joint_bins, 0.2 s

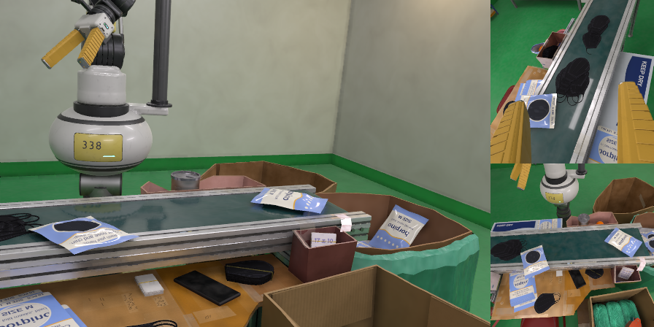R joints -13 -20 126 -40 64 -110, 420 -66 468, 56 -47 -69, -71 -70 -9, 111. Torso joints 120. Camera 1680 112 542, -95 22 -23, 21 97 8

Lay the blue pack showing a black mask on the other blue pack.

128 128 128 128 128 128 255 128
